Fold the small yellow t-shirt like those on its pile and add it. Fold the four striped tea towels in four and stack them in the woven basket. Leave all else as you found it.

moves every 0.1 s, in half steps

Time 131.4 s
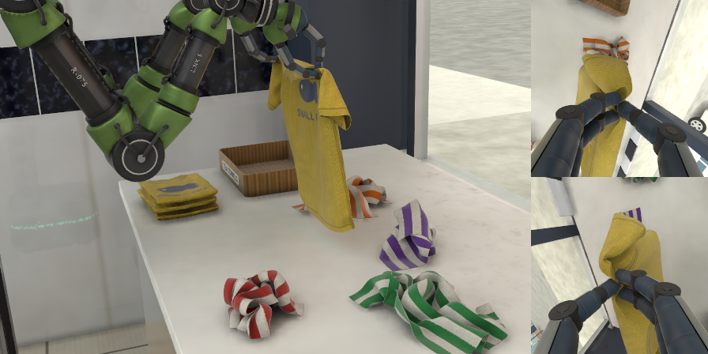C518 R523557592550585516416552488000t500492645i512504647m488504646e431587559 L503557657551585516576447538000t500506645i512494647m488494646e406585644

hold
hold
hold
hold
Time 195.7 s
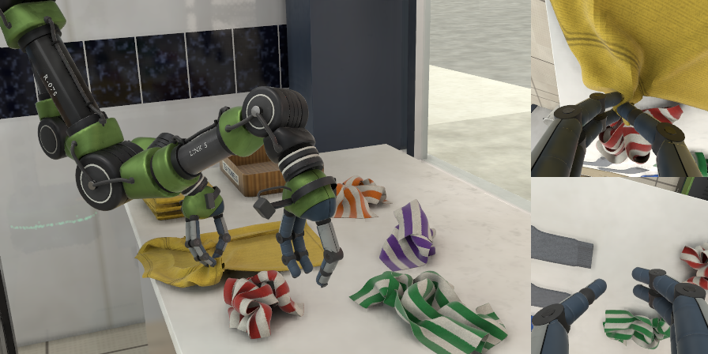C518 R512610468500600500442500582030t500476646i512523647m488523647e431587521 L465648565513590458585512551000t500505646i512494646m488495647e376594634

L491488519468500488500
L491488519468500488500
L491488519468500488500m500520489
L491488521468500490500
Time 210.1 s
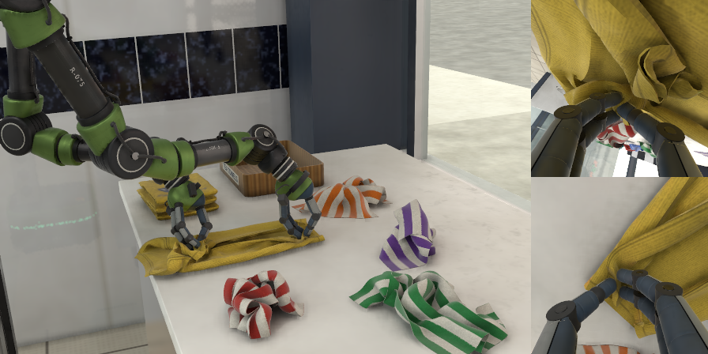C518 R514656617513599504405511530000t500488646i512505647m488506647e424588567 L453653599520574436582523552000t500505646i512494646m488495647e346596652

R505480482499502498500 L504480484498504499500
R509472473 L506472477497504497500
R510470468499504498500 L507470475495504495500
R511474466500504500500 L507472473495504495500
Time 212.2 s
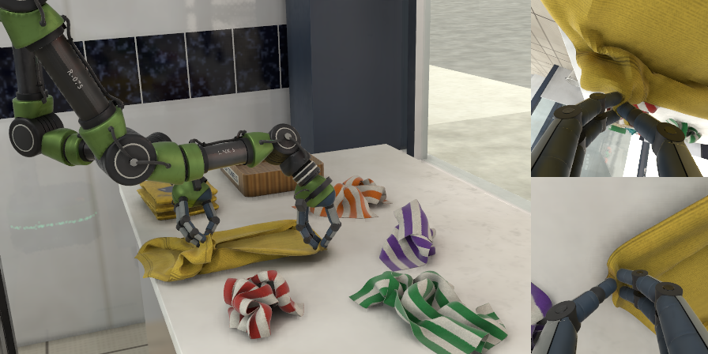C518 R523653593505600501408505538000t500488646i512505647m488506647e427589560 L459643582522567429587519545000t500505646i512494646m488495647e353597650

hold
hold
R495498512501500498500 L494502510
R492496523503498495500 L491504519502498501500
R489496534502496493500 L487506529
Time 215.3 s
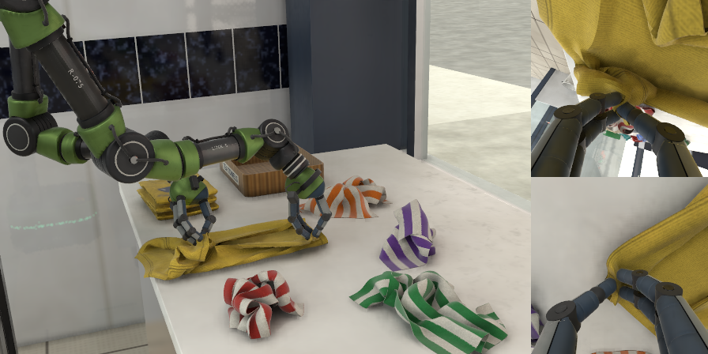C518 R519652605509600503406507533000t500488646i512505647m488506647e425589563 L457645589521570432585521548000t500505646i512494646m488495647e350596651

R509498460497504505500 L513480457494504493500
R509502460497504505500 L515484456495504495500
R510504462498504507500 L514488454495502495500
R508510462 L514494454
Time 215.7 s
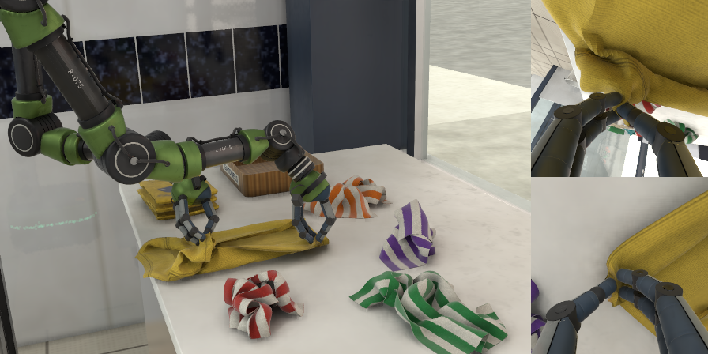C518 R521652599506600502407505535000t500488646i512505647m488506647e426589561 L459642583522567429587520546000t500505646i512494646m488495647e353597650

R509512464499504504500 L514502453
R507516467499504504500 L516504454
R507516467497504505500 L515506452
R507518467497504505500 L514508454
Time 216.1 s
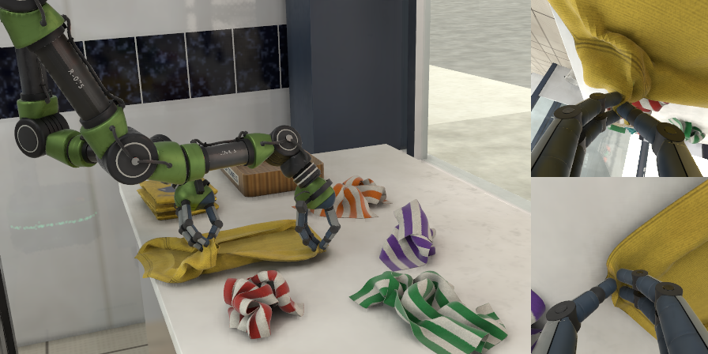C518 R522655593503600501407502537000t500488646i512505647m488506647e428588560 L462643575522566429587520546000t500505646i512494646m488495647e358597648

R508516469497504505500 L512508455
R504512476 L510506468
hold
hold
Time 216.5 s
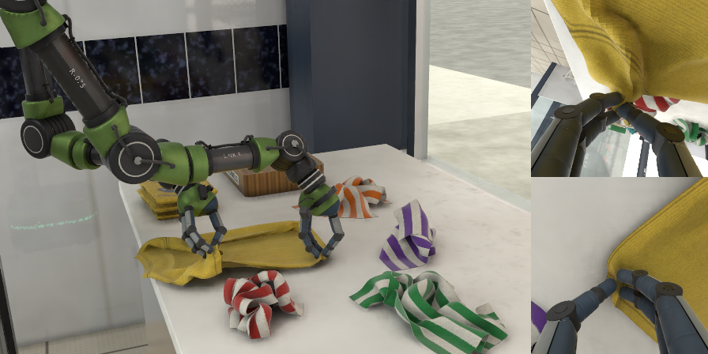C518 R523657589500600500408500539000t500488646i512505647m488506647e430588559 L464644570522567429587520546000t500505646i512494646m488495647e362597646

L498498499
R498498499
hold
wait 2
R497494505501510496500 L497496503
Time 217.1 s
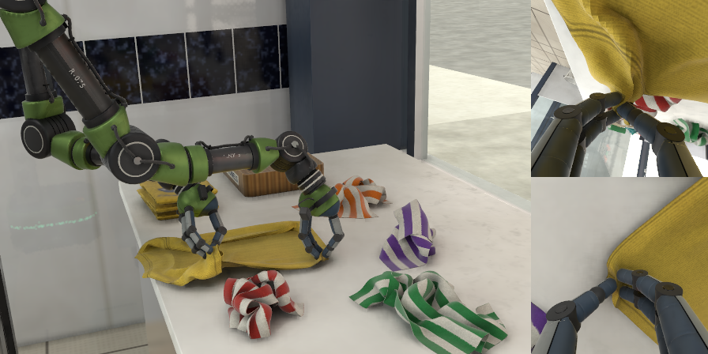C518 R523657589500600500408500539000t500488646i512505647m488506647e429588559 L464644569522566429587520546000t500505646i512494646m488495647e362597646

R495490512502520491500 L494494508
R492486517501528489500 L493492512498502499500
R493484519501532487500 L492492517
R492484517501534487500 L492492517498502499500
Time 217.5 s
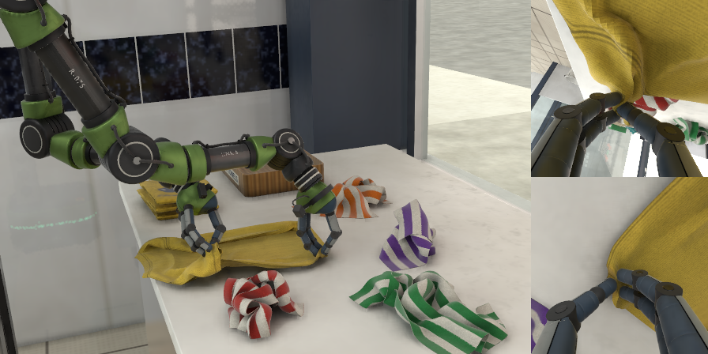C518 R523656591505600500413504550000t500488646i512505647m488506647e429588560 L463643571522566428587520545000t500505646i512494646m488495647e361597647

R492484517501536487500 L492492517498500499500
R493486519503536487500 L492492517498500499500
R493486519503536487500 L492494517498500499500
R491490521503534487500 L491494519
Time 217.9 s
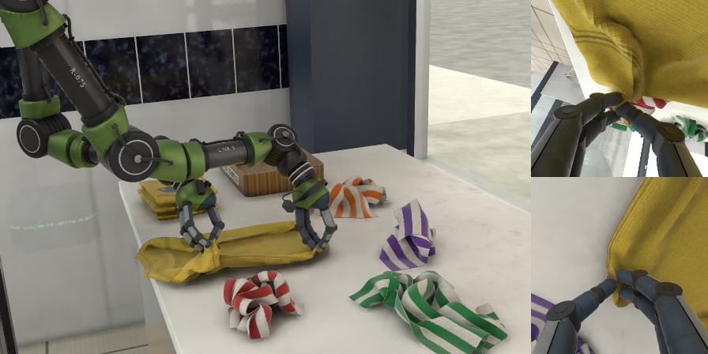C518 R522653594512599499425509565000t500488646i512505647m488506647e428588562 L462642574523565427587520545000t500505646i512494646m488495647e359597648

R490490524505534488500 L489496520498500499500
R489492526505534488500 L490496522
R489492526504534486500 L490496524498500499500
R491494526504534486500 L490496524
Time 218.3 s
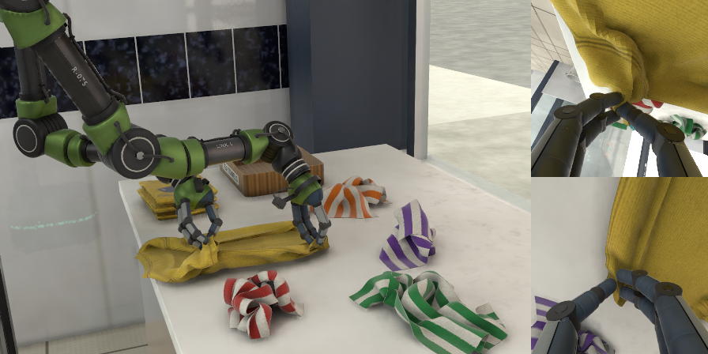C518 R521652598518598499439512578000t500488646i512505647m488506647e428587565 L461642577523564427587520544000t500505646i512494646m488495647e356597649

R491494526504534486500 L490498524
R491494526506534486500 L490498524
R489496526507534488500 L489500526
R487498529507532488500 L488504530501500502500
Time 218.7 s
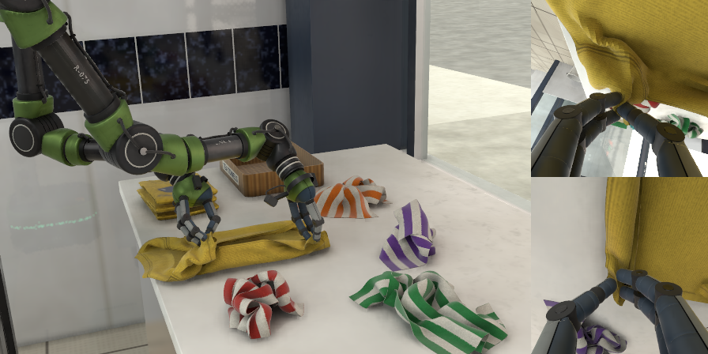C518 R520652602525597498455514588000t500488646i512505647m488506647e429586568 L460641581523564426587520544000t500505646i512494646m488495647e353597650

R488500530509532487500 L485510533501498504500
R488502532509530487500 L486512537
R488502532509530487500 L484514538503498503500
R488504530509530487500 L484516538504498505500
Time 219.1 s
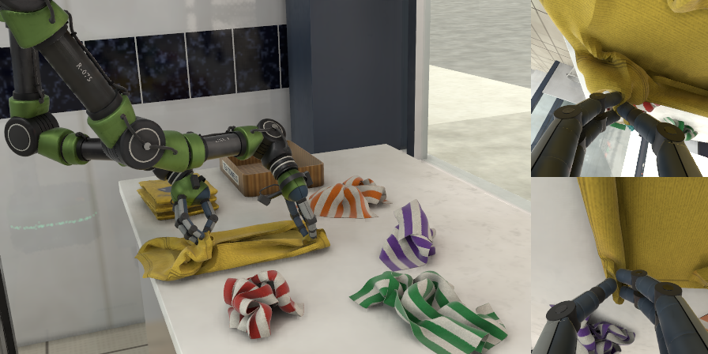C518 R518652606532595497472512595000t500488646i512504647m488506647e430584571 L458643586522564427587521545000t500505646i512494646m488495647e350596651

R488504530509528487500 L484518538505496505500
R489506526507524490500 L485520535506496507500
R490508524506518492500 L486524533506496507500
R491508521505514495500 L488526530508496506500
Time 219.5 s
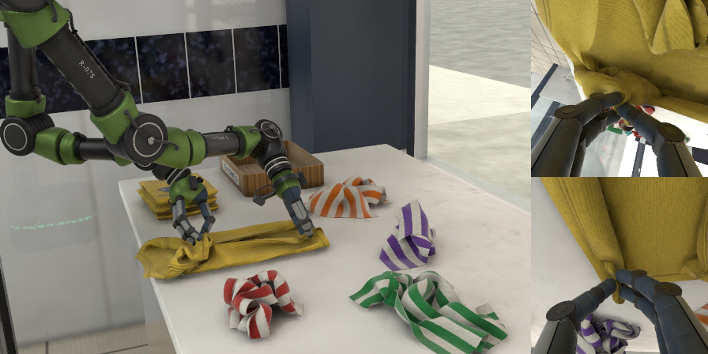C518 R517653611537593496485510598000t500489646i512504647m488506647e430583575 L455646592522567429585523547000t500505646i512494646m488495647e347596652

R493510521505512495500 L488528530508496506500
R493508521505510495500 L488528530508496506500
R493510519505510495500 L487526529508496506500
L491520519
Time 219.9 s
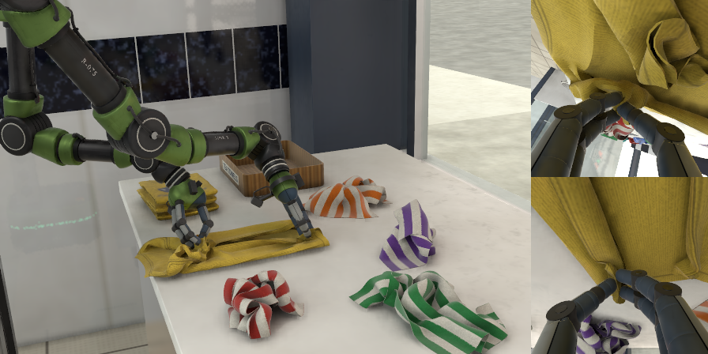C518 R516655614540592496492508599000t500489646i512504647m488506647e431581577 L454651597521571432583523550000t500505646i512494646m488495647e346596652

L494510510505498503500
L497504505
L498500501
hold
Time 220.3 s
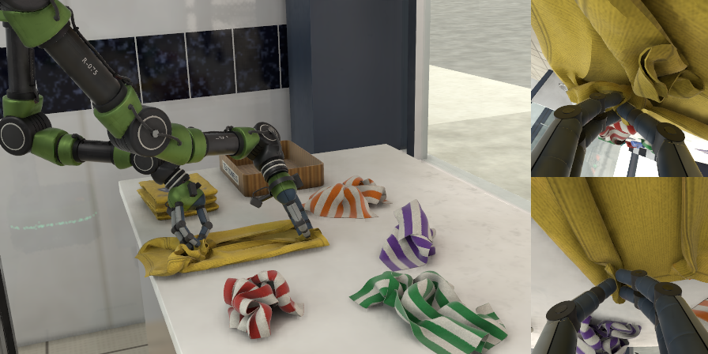C518 R516655615540591496493507600000t500489646i512504647m488506647e432580578 L453652599520572434583523551000t500505646i512494646m488495647e345596652

hold
R497498503500502500500 L497500505
R494500510 L495500512
R494500514 L492502517498498501500
R494500514 L490502517
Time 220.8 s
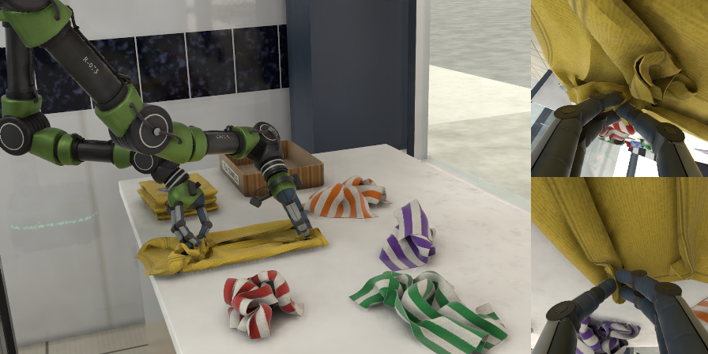C518 R515655617540591496494507600000t500489646i512504647m488506647e432580579 L453653601521572434582524551000t500505646i512494646m488495647e345595652

L491502513
hold
hold
hold
hold
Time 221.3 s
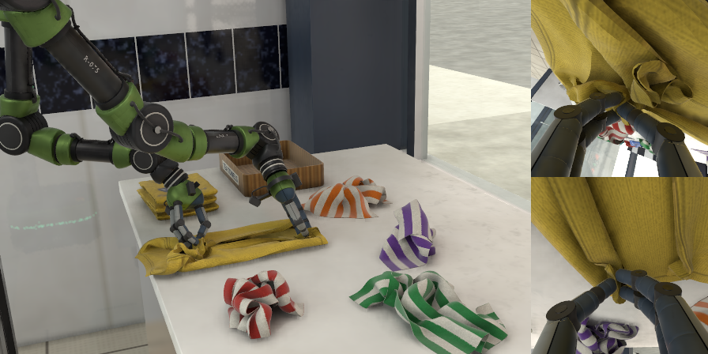C518 R515655618540592496494507600000t500489646i512504647m488506647e432579580 L452653602521572433582524552000t500505646i512494646m488495647e343595652

R498498501
R497498503t500521489i500485492m500485492 L498498501t500480488i500513493m500515491
R495498505t500508495i500499497m500498497 Lt500497496i500500498m500500497
R495498505499500498500t500495499i500512499m500510499 Lt500514499i500487500m500488499
R495498505t500491500i500515500m500513500 L498498501t500518500i500484501m500487500
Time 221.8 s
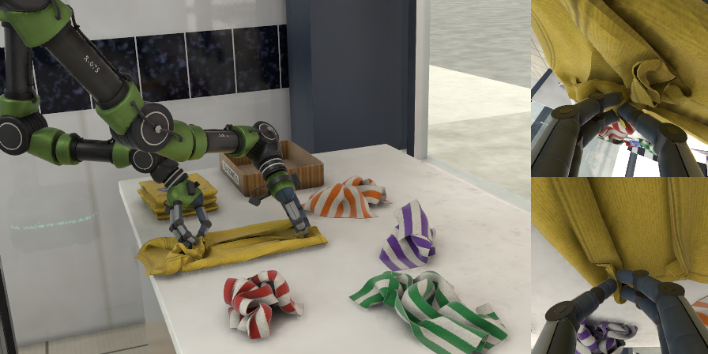C518 R515655619540591496494507600001t500489644i512507645m488508646e432579581 L452653602521572434582524552000t500507644i512492645m488493646e343595652

R497498505t500489501i500515501m500513501 Lt500520501i500484502m500482501
R497498505t500493501i500508501m500508501 L498496501502502499500t500510501i500492501m500489501
R497498505t500498500m500502500 Lt500503500m500495500
R495496505i500499500 L498496501t500499500
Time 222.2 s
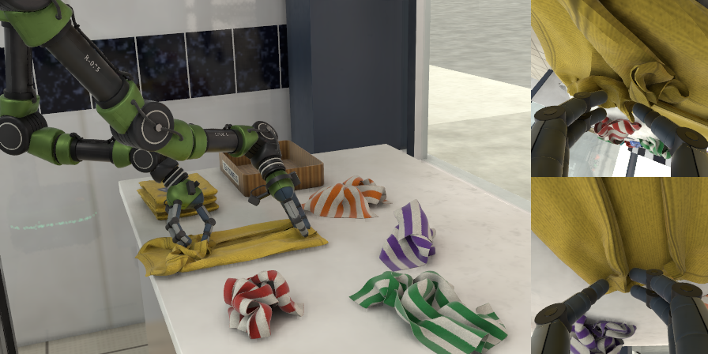C518 R515655620541591496494507600024t500479645i512520646m488520647e433578581 L452653603520572434582524551030t500524645i512478647m488477647e343595652

R495496505i500499500
hold
hold
hold
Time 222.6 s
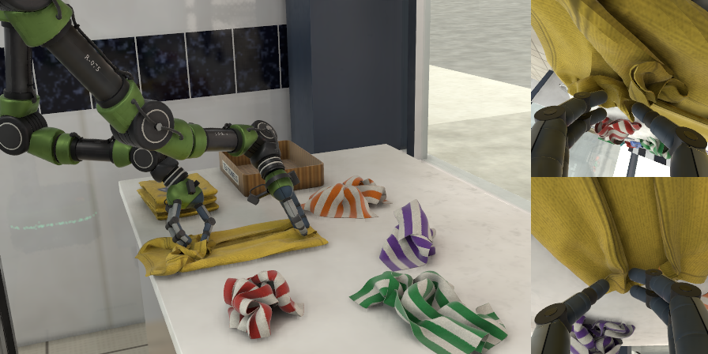C518 R514655620541591496494507600023t500479645i512519646m488519647e433578582 L452652603520572434583524551028t500523645i512478647m488478646e343595652

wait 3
R496496509 L495490505
R493494519 L493482512502500501500
R489492528 L491476519504498501500
R488490530501498502500 L490472524506498500500
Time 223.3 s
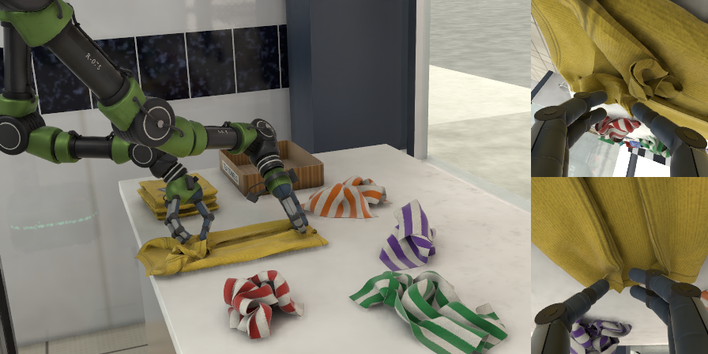C518 R513654623541591496494507600023t500479645i512519646m488519647e433577584 L451650605520573435582523552028t500523645i512478647m488478646e342595652

R489482520499492504500 L491466534511500503500
R490470507498484509500 L490456544516500506500
R492458494497478513500 L489448555521500507500
R491452484496472516500 L488444562525500507500
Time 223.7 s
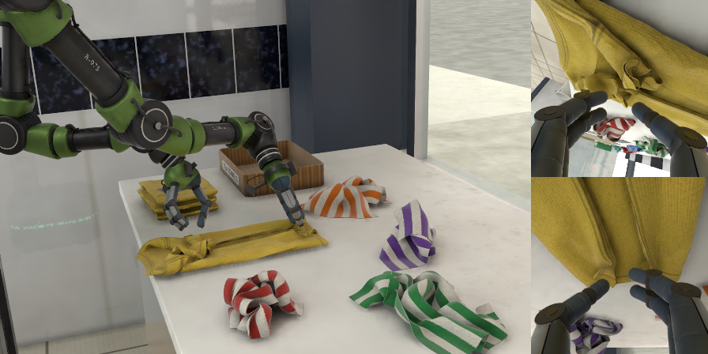C518 R512650625537593498486508599023t500480645i512519646m488519647e432578583 L450643612519579441582521554028t500523645i512478647m488478646e340595651

R492448479494470516500 L489442563527500507500
R492450473494468516500 L491444565527500509500
R496452464494464514500 L500452565525500507500
R498458451493460512500 L510460564521500509500
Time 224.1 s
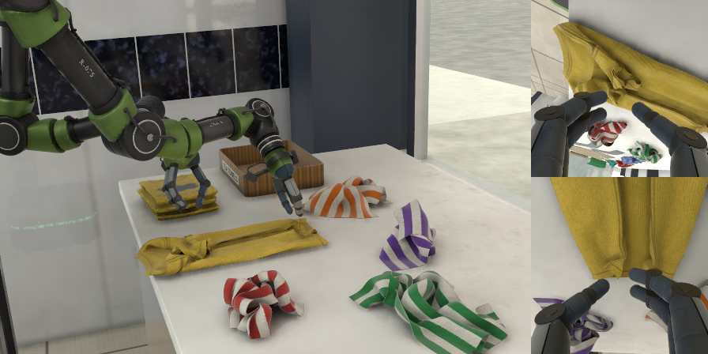C518 R511643621528596501468509594022t500480645i512519646m488519647e429582577 L449635623515587453581517556028t500523645i512478647m488478646e340595650

R499462438493458510500 L517466562519500507500
R500462434492456508500 L521470560518500505500
R501462431492456508500 L521470560518500505500
R501462431492456508500 L521472560518500505500
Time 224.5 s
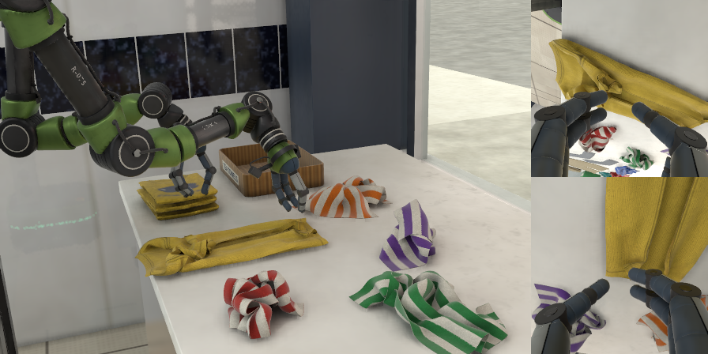C518 R511637611523597503446510584022t500480645i512519646m488519647e424587569 L452631633512591461580514558028t500523645i512478647m488478646e346596648

R501462431492456508500 L522470562518500505500
R499462432492456508500 L522472562518500505500
R501462431492456508500 L522470562518500505500
R502462433492456508500 L521470560518500505500
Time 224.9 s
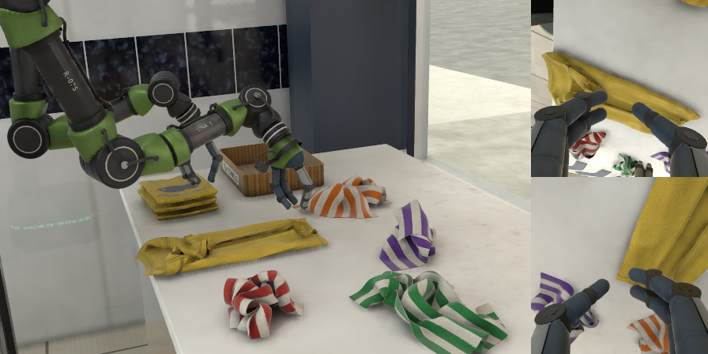C518 R511631601517599504427510568022t500480645i512519646m488519647e420591562 L456627643510595469580511559028t500523645i512478647m488478646e352597647

R502462433492456508500 L521470560518500505500
R502462433492456508500 L521472560518500505500
R502462433492456508500 L521472560519500507500
R500464435494458508500 L521472559518500505500
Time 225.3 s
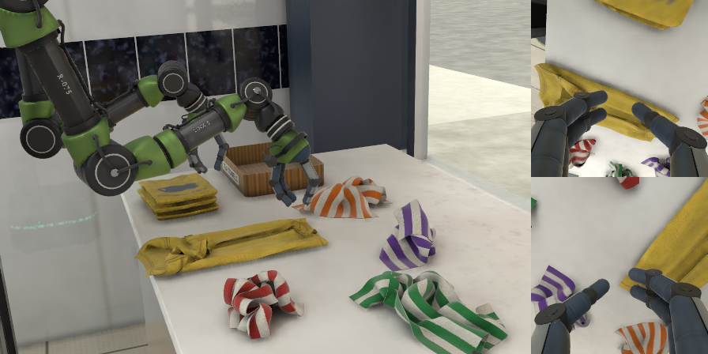C518 R512626591511599503413508549022t500480645i512519646m488519647e418592556 L459623652507597479580508560028t500523645i512478647m488478646e360597647

R499474452495468505500 L514480544514500504500
L507488525
R499492488
hold
